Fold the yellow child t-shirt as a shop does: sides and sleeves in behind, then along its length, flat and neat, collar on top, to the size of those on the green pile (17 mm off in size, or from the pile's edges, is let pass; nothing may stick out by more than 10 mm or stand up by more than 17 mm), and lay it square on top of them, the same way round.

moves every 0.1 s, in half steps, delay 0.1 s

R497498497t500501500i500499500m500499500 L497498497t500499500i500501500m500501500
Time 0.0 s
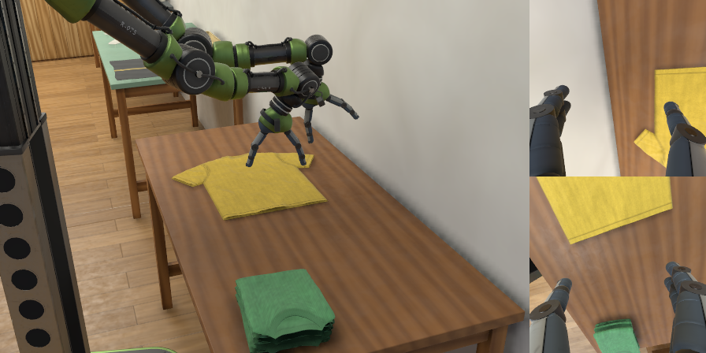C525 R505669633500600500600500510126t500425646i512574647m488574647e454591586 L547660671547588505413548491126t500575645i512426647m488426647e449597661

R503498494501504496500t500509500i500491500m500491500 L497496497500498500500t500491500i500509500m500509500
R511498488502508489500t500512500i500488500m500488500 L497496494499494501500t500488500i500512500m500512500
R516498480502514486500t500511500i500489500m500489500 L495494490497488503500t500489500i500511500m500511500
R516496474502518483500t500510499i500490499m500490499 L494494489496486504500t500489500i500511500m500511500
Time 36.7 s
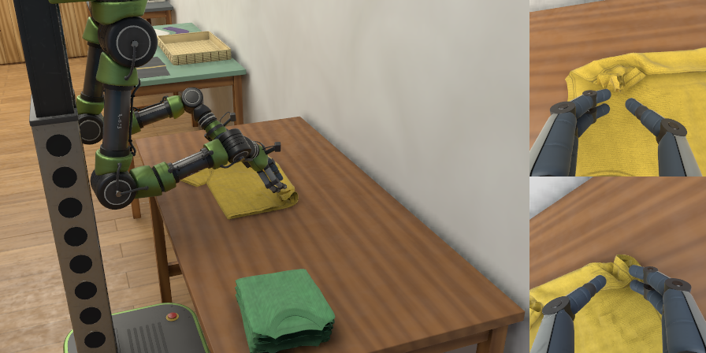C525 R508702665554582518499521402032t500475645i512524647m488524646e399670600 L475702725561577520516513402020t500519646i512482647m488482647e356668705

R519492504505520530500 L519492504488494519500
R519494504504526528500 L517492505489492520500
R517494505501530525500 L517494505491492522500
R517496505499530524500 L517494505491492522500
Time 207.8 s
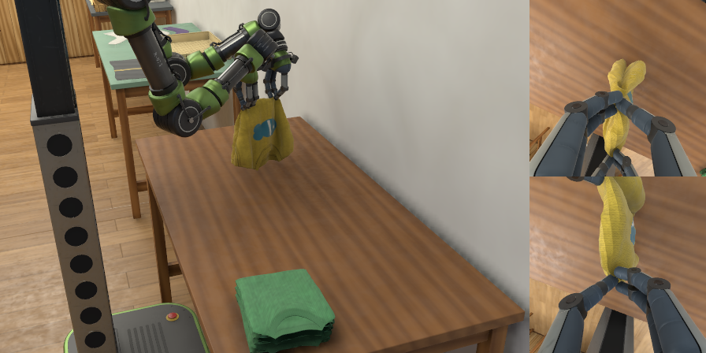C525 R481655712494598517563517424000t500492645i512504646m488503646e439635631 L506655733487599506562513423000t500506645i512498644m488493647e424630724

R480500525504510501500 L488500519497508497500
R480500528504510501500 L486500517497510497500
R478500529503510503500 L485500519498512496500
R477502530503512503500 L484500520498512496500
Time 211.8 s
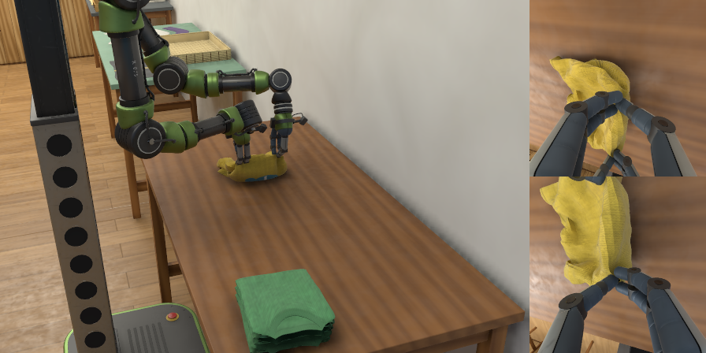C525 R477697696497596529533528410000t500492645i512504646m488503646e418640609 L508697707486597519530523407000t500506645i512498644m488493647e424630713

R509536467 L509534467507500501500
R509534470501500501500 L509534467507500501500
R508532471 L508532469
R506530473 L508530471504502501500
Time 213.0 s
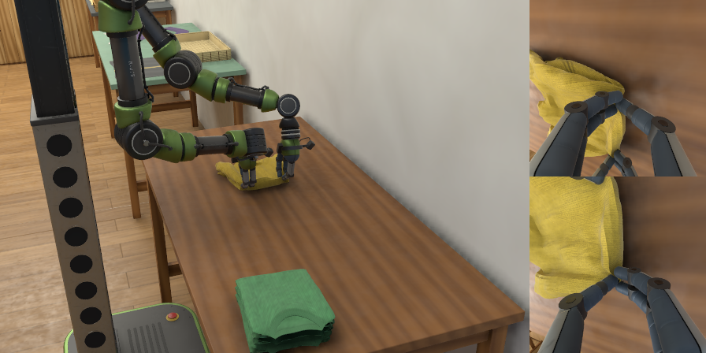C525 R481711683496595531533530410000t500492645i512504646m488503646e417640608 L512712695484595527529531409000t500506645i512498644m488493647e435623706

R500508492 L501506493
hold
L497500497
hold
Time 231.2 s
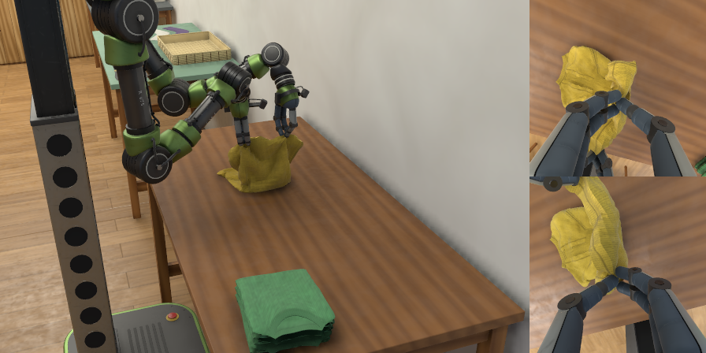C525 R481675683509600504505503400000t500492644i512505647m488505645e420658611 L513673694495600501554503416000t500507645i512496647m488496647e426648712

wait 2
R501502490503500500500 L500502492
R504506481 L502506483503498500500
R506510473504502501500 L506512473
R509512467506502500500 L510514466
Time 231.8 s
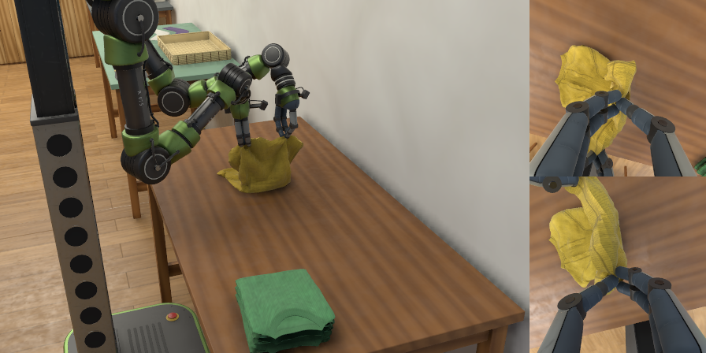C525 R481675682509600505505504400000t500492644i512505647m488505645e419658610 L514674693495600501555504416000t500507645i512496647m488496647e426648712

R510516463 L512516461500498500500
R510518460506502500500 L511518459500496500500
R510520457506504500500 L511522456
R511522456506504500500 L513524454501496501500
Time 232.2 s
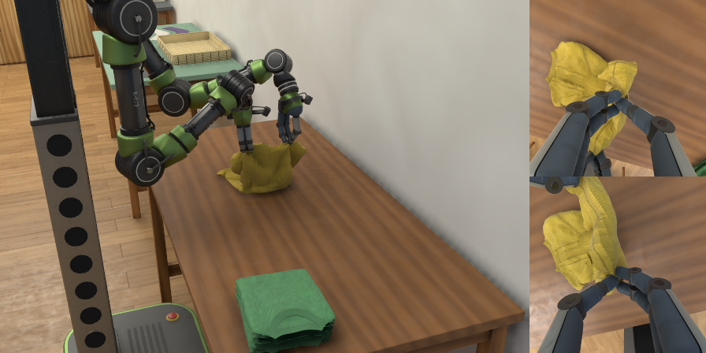C525 R484679675508599508504508400000t500492644i512505647m488505645e415658607 L516677686494600502556505417000t500507645i512496647m488496647e428647709

R511528453507502498500 L513528452
R513532452507502498500 L514532450503498500500
R514536450508502500500 L513536449503498500500
R514540450508502500500 L514540450503498500500
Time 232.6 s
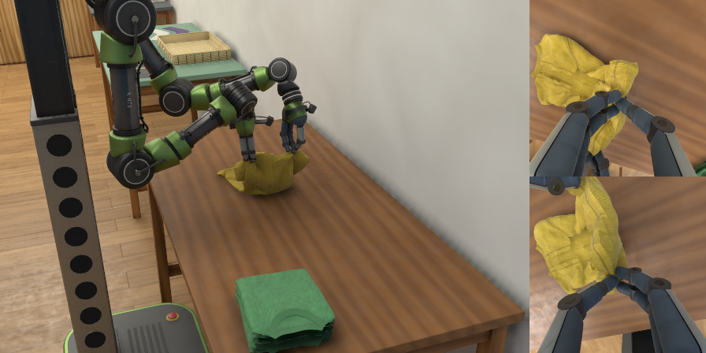C525 R486683668509599512503511401000t500492644i512505647m488505645e411658605 L518682679494600503557506418000t500507645i512496647m488496647e429646706

R513542452508502500500 L514542450503498500500
R513546452508500500500 L516546451503498500500
R513546454508500500500 L513548452503498500500
R513546454508500500500 L513548454503498500500
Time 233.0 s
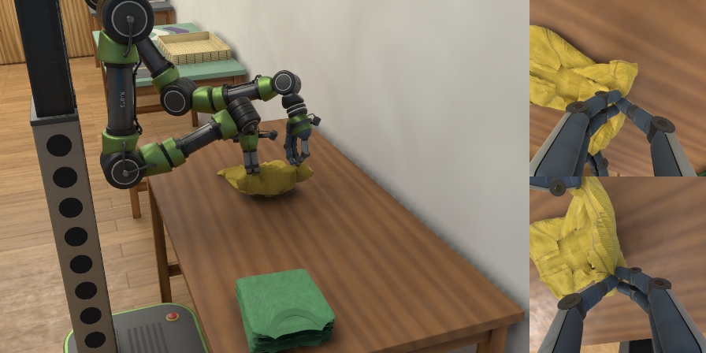C525 R488690660509598517502516401000t500492644i512505647m488505645e406657604 L521689671493600505558508419000t500507645i512496647m488496647e431644703

R511546456508500500500 L513546454504500498500
R510546457508500500500 L511546456
R511542459508500500500 L510546457504500498500
R510540460507500498500 L511542459
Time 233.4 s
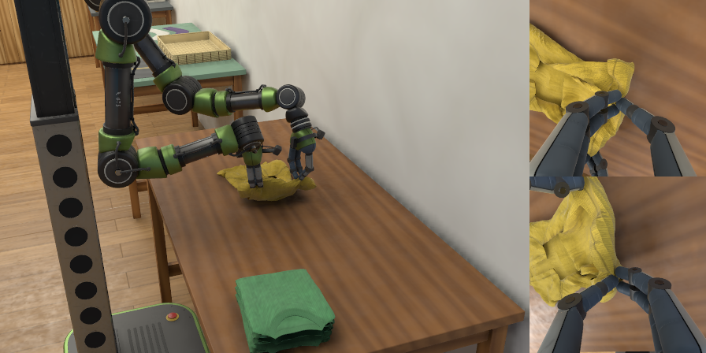C525 R491698652508597522502522403000t500492644i512505646m488505645e402657606 L524698663493599507558510419000t500507645i512496647m488496647e435642698

R510538463507500498500 L510540460
R510538463507500498500 L510538460501500499500
R509536464506500500500 L510538463
R510534466506500500500 L509536464
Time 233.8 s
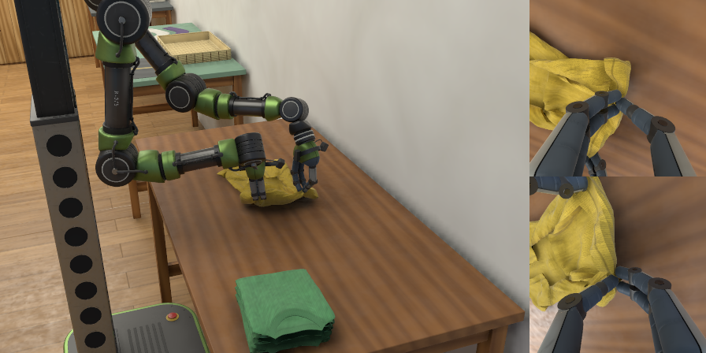C525 R493705646509596527502526404000t500492644i512505646m488505645e402657608 L526705656493599509558511420000t500507645i512496647m488496647e438638694

R508532469506500500500 L509532467
R508530471506500500500 L508530469
R506528473 L506526473
R506524476503500500500 L506522476
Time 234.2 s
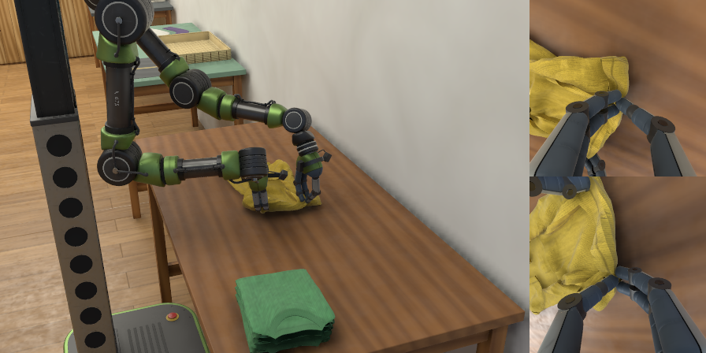C525 R495710641509595530502530404000t500492644i512505646m488505645e404657609 L528710651493599509558511420000t500507645i512496647m488496647e442634691

R502516483 L504516484
hold
hold
R499498501500500500500 L497498500
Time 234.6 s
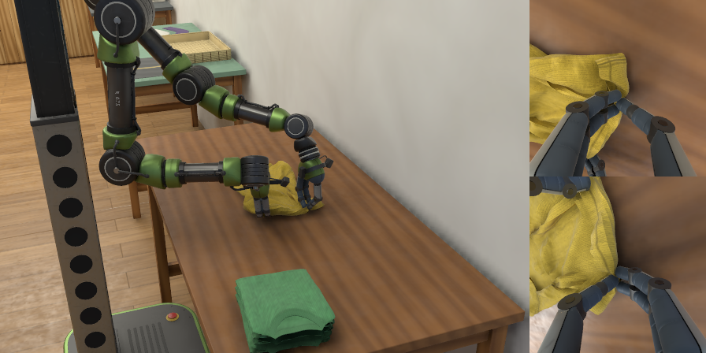C525 R495712639509595531502530405000t500492644i512505646m488505645e405657610 L528712649493599509558511420000t500507645i512496647m488496647e444631689

hold
R499498501
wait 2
Lt500487494m500511495
Lt500494496i500503497m500503497
Lt500506499i500492499m500492499
Lt500512500i500486500m500486499
Lt500513501i500485501m500485500
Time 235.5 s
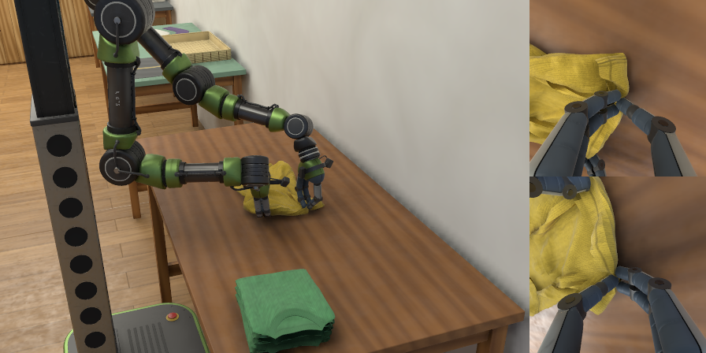C525 R495712639508595531502531405000t500492644i512505646m488505645e405657610 L528712648493599509558511420000t500507645i512495646m488495647e444631689

Li500490501m500490501
Lt500503500i500496500
Lm500499500
hold
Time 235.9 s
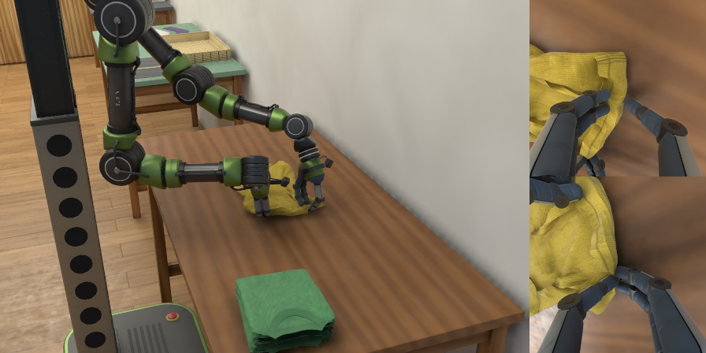C525 R495712639508595531502531405000t500492644i512505646m488505645e405657610 L528712648493599509558511420020t500519645i512482646m488482646e444631689

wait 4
L497494500
L497492500
L499490499499502499500
L499488499
L499484499499504499500
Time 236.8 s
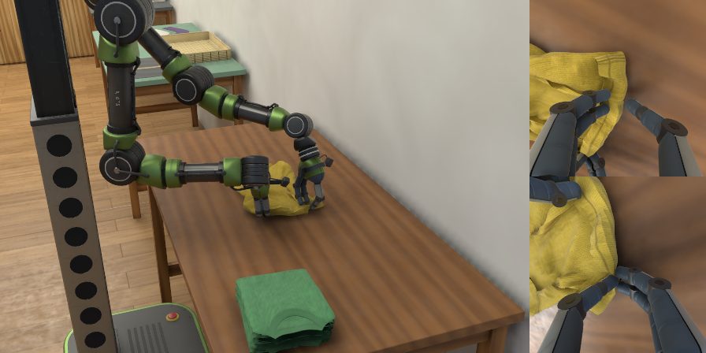C525 R495712639508595531502531405000t500492644i512505646m488505645e405657610 L528711648494599508558510419020t500519645i512482646m488482646e444632689

L497480500
L497478500499504499500
L496476502499504499500
L497470503499506499500
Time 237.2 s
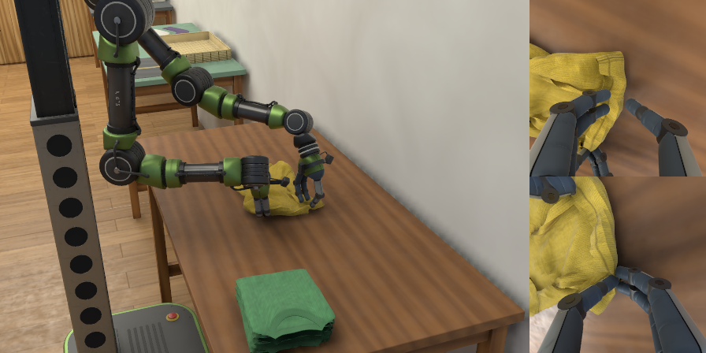C525 R495712639508595531502531405000t500492644i512505646m488505645e405657610 L529709648494600508556510418020t500519645i512482646m488482646e443633689

L496464507497506497500
L493456516497508497500
L491450524497508497500
L490444531496510499500
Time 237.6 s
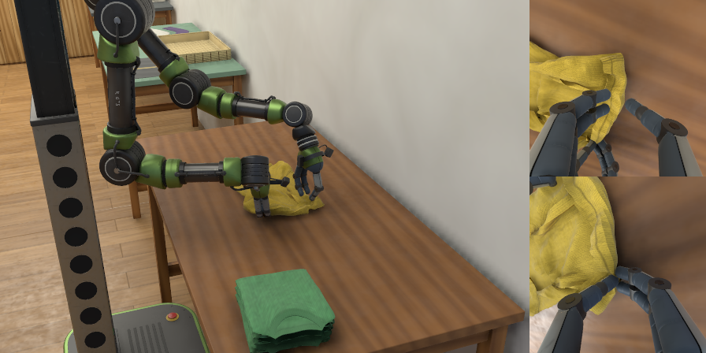C525 R495712639508595531502531405000t500492644i512505646m488505645e405657610 L528702650496600506553507416020t500519645i512482646m488482646e440636692

L488442536496510499500
L486444541496510499500
L484446546497510497500
L484452549497510497500
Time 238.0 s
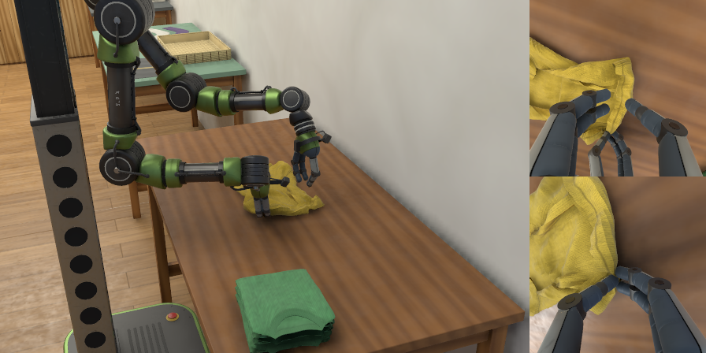C525 R495712639508595531502531405000t500492644i512505646m488505645e405657610 L526693656498600504548505413020t500519645i512482646m488482646e437640696

L485454551496510499500
L482460557497510500500
L481462561497510500500
L477466566499510499500
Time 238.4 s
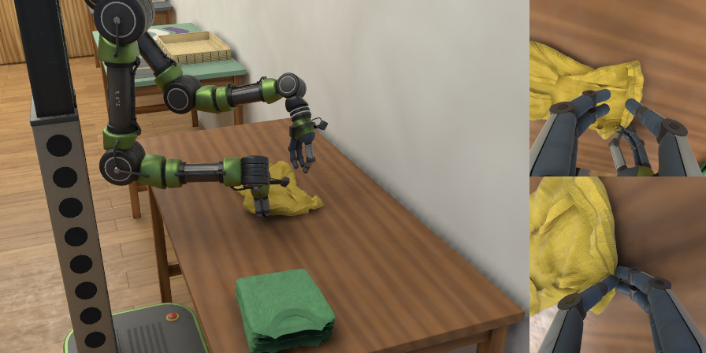C525 R495712639508595531502531405000t500492644i512505646m488505645e405657610 L524687663499600502544503410020t500519645i512482646m488482646e435642699

L478468567499510499500
L477470569499510499500
L478474567499508501500
L478478564499508501500
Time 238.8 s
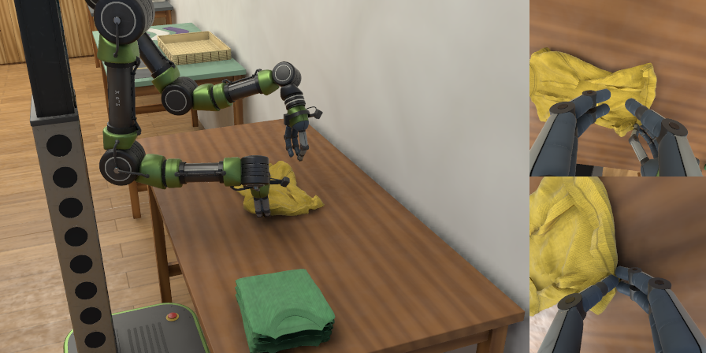C525 R495712639508595531502531405000t500492644i512505646m488505645e405657610 L521682674500600501539501408020t500519645i512482646m488482646e432644704

L479480563499506501500
L482482557499506499500
L484484549499506499500
L487492532500504500500
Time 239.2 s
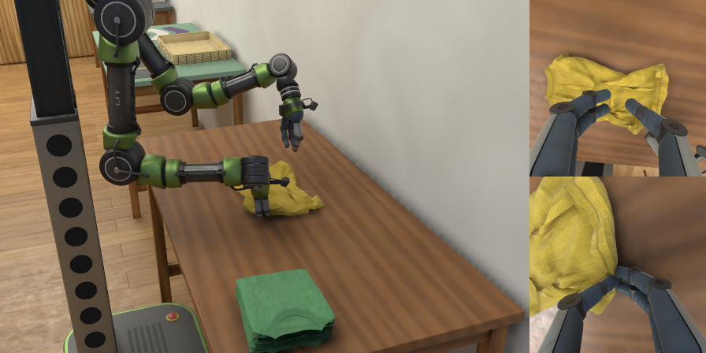C525 R495712639508595531502530405000t500492644i512505646m488505645e405657610 L518678685500600500535500406020t500519645i512482646m488482646e429646709

hold
hold
L499498501
hold
hold
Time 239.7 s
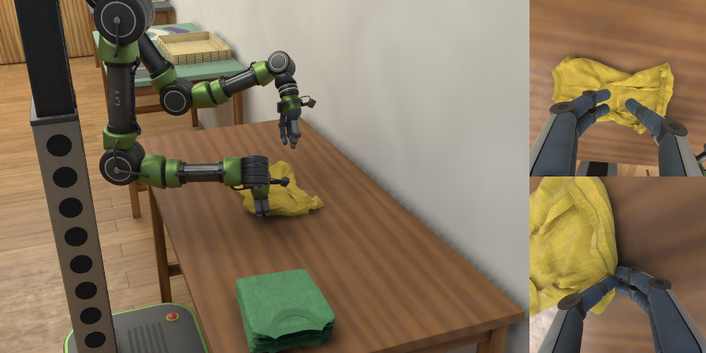C525 R495712639508595531502530405000t500492644i512505646m488505645e405657610 L517678687500600500534501406020t500519645i512482646m488482646e428647710

hold
L490500513t500496500i500505500m500505500
L482502527
L474504542500502500500t500496500
L470506549t500496500i500504500m500504500
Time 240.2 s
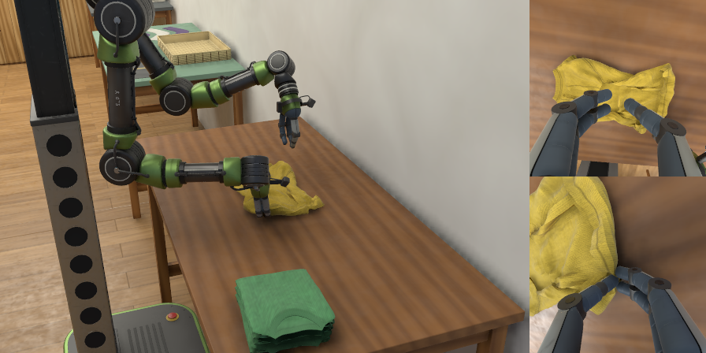C525 R495712639508595531502530405000t500492644i512505646m488505645e405657610 L516678688500600501534501406015t500517645i512485647m488485647e428647710

L466512553500502500500t500493497i500506498m500506498
L464516556500502500500t500498500i500502500m500502500
L461520559500502500500t500491496i500507497m500508497
L457524561500502500500t500501502i500499501m500499501
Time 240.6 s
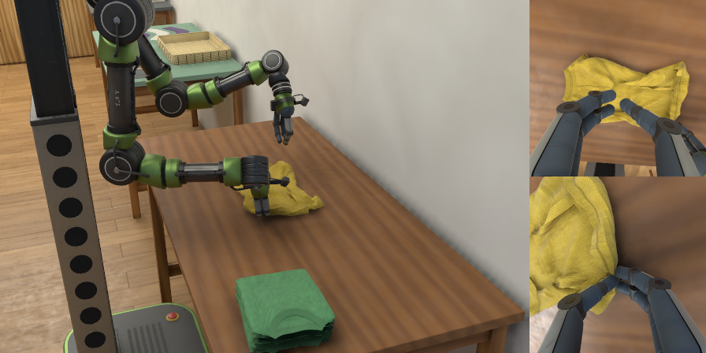C525 R495712639508595531502530405000t500492644i512505646m488505645e405657610 L512680696500600500533500406004t500511644i512490646m488490646e423649713

L455528562500504500500t500495498i500505498m500505498
L452530562t500504502i500497501m500497501
L450536562i500498501m500498501
L447542560t500504502
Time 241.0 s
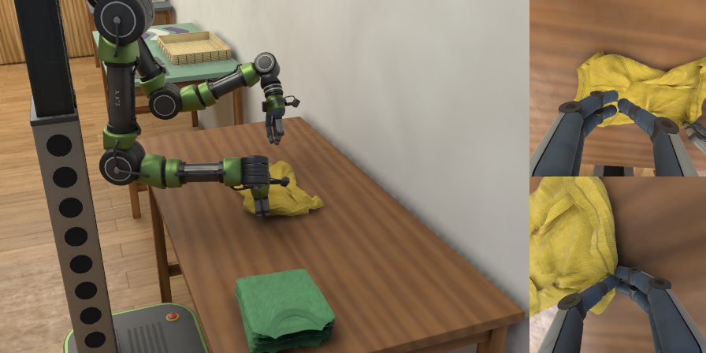C525 R495712639508595531502530405000t500492644i512505646m488505645e405657610 L504685708500600500531500405000t500509644i512492645m488492645e414653717

L444552560m500498501
L441560557
L446566551
L453568544
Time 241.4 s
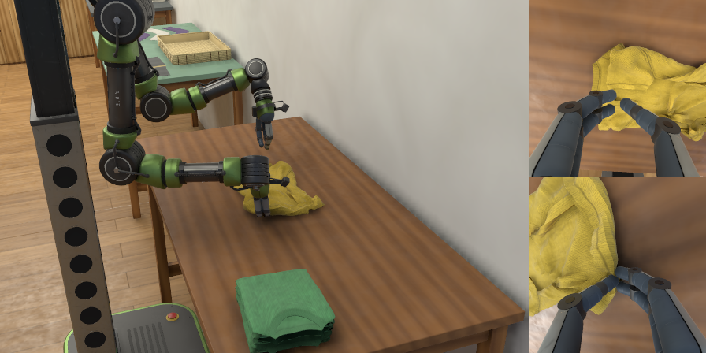C525 R495712639508595531502530405000t500492644i512505646m488505645e405657610 L495694717500600500531500405005t500512645i512490646m488490646e405656718

L464566532
L474560522
L483554512
L490550507
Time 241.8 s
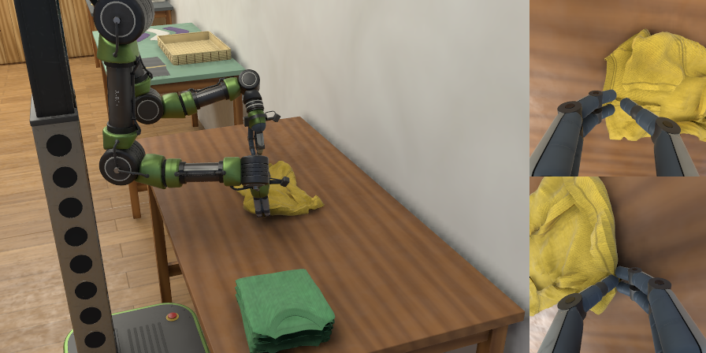C525 R495712639509595531502530405000t500492644i512505646m488505645e405657610 L489704723500600500531500405005t500512645i512490646m488489646e400657718

L494544503
L499538501
L497530500
L499526499
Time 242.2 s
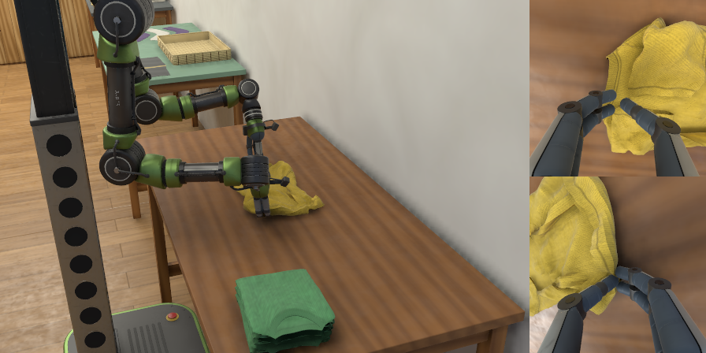C525 R495712639509595531502530405000t500492644i512505646m488505645e405657610 L489712723500600500531500405005t500512645i512490646m488489646e400657718

L499522499
L497518500
L497510503
L497504506
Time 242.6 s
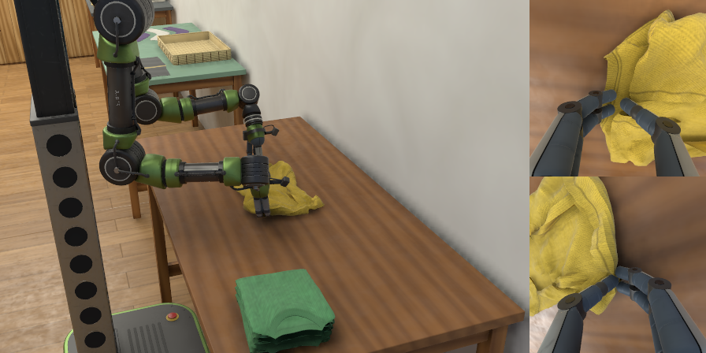C525 R495712639509595531502530405000t500492644i512505646m488505645e405657610 L489715723500600500531500405005t500512645i512490646m488489646e400657718

L496502510
L495502511
L493502513
L492502514
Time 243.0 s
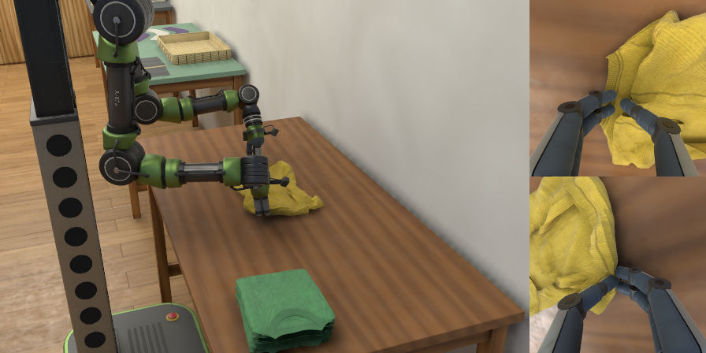C525 R495712639509595531502530405000t500492644i512505646m488505645e405657610 L488715724500600500531500405005t500512645i512490646m488489646e400657718

L492502517
L491502519
R497500503500498500500 L491502519
R496500504 L491502519i500499501
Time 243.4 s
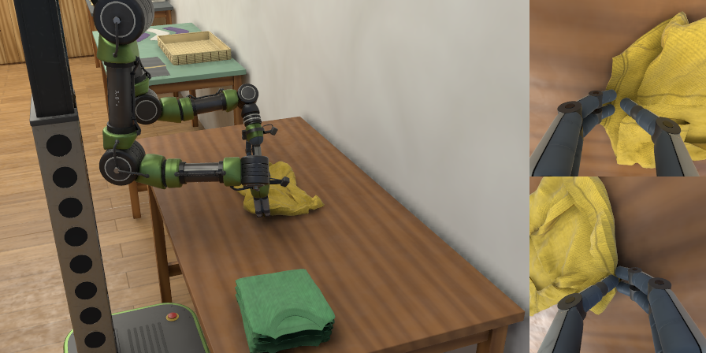C525 R495712639509595531502530405000t500492644i512505646m488505645e405657610 L487715727500600500531500405006t500512645i512490646m488489646e399657719

R496500507500496500500 L489502520
R496500507500496500500 L489502520m500499501
R496500510500494500500 L491502522
R495498511501494499500 L491502522
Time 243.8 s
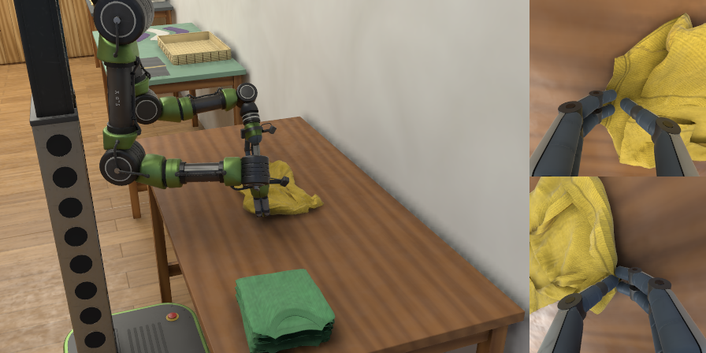C525 R495712640508595531504530405000t500492644i512505646m488505645e405658609 L486715730500600500531500405005t500512645i512490647m488489646e399657719

R495498511501494499500 L491502522i500498501
R493498513500494500500 L489502523
R493500513500492500500 L488502522
R495500514500492500500 L489502520m500498501
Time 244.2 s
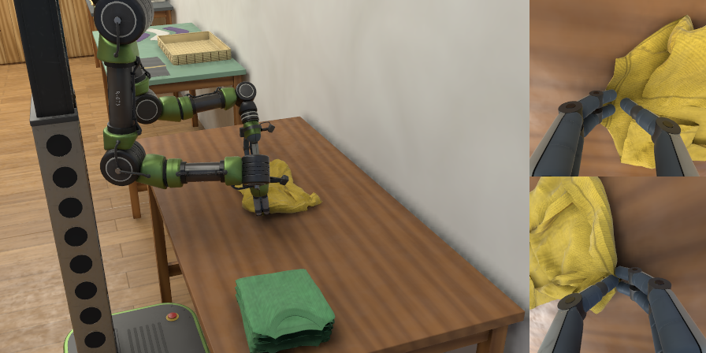C525 R494712642507595531507531405000t500492644i512505646m488505645e405658609 L485715733500600500531500405005t500512645i512490647m488490647e399657720

R496500513500492500500 L491502519t500500501i500497501
R496500513500494500500 L491502519
R495500511500494500500 L491502519i500497500
R493500513500494500500 L492502517m500498500
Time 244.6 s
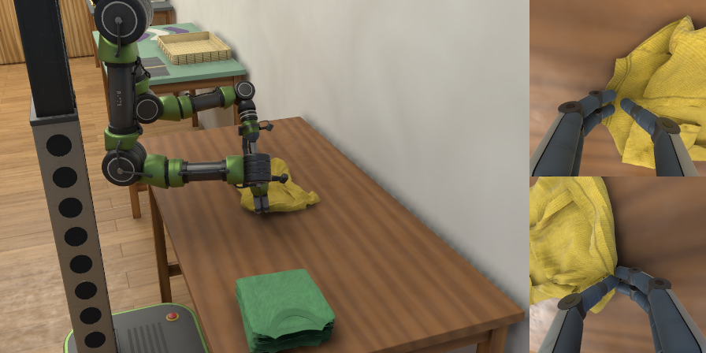C525 R494712644506595531511531405000t500492644i512505646m488505645e406658609 L484715736500600500531500405006t500512646i512489647m488489647e399657720

R495500511500494500500 L492502517
R495500511500494500500 L493502516i500499500m500498500
R496500510 L493504513i500501500m500499500
R496500507500496500500 L495504511t500500499m500501500
